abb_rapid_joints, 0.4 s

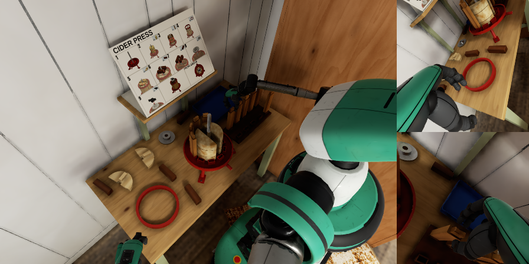R joints 43 48 -47 91 44 -67 33, 546 -267 207, -14 -1 -99, 99 0 -14, 31, tips 15 24 125, 23 70 126, 6 70 125, -10 41 66, -21 39 60. L joints 72 111 -97 99 144 -50 -89, 302 499 261, 9 -8 -99, -68 72 -12, 58, tips 15 -10 124, 24 -83 125, 6 -83 125, -10 -40 66, -21 -39 60. Torso joints 341. Base. Camera 38 474 1168, 43 -42 -80, -71 -71 -1
T_ROB_R: MoveAbsJ [42.8,48.4,-47.1,91.3,44.4,-67.4,32.7], vmax, fine, tool0;
T_ROB_R: g_MoveTo 31.1;
T_ROB_R: Set_thumb [15.2,23.6,124.7];
T_ROB_R: Set_index [23.4,69.6,125.5];
T_ROB_R: Set_middle [5.9,69.8,125.4];
T_ROB_R: Set_ring [-9.7,40.7,66.4];
T_ROB_R: Set_little [-21.4,38.9,59.8];
T_ROB_L: MoveAbsJ [71.9,111.5,-97.0,99.4,144.1,-50.2,-89.4], vmax, fine, tool0;
T_ROB_L: g_MoveTo 57.6;
T_ROB_L: Set_thumb [14.8,-10.5,124.3];
T_ROB_L: Set_index [24.0,-83.4,125.5];
T_ROB_L: Set_middle [6.1,-82.8,125.0];
T_ROB_L: Set_ring [-9.9,-40.2,65.9];
T_ROB_L: Set_little [-21.1,-39.4,59.5];
Set_torso [341.4];
Set_base [0.0,0.0,0.0];

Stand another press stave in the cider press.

T_ROB_R: MoveAbsJ [40.5,46.8,-48.1,88.0,42.0,-63.3,32.8], vmax, fine, tool0;
T_ROB_R: g_MoveTo 30.9;
T_ROB_R: Set_thumb [14.5,23.0,124.7];
T_ROB_R: Set_index [23.4,69.7,125.5];
T_ROB_R: Set_middle [5.9,69.3,125.4];
T_ROB_R: Set_little [-21.2,38.8,59.9];
T_ROB_L: g_MoveTo 57.8;
T_ROB_L: Set_thumb [14.7,-10.6,124.3];
T_ROB_L: Set_index [24.0,-83.3,125.5];
T_ROB_L: Set_middle [6.1,-82.6,125.0];
T_ROB_L: Set_ring [-10.0,-39.9,65.5];
T_ROB_L: Set_little [-21.2,-39.3,59.3];
Set_base [0.0,0.1,0.0];
